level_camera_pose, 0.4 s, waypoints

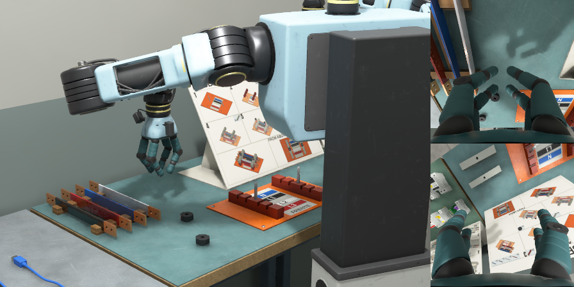R 258 372 1881, 0 100 0, -94 0 -34, 112, tips 19 -66 131, 19 66 131, -19 66 131, -19 -66 131. L -135 566 1620, 1 100 0, 72 -1 69, 13, tips 19 15 131, 19 -14 131, -19 -15 131, -19 14 131. Base. Camera 1511, 0 30 95, 100 0 0
R565593720500600500406500466112t500500500i500500500m500500500r500500500 L466641655501600500572499569013t500500500i500500500m500500500r500500500 B500500500

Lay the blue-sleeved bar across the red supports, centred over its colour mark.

R564593720500600500406500466112 L432646647500600500572500569013t500500501m500500499
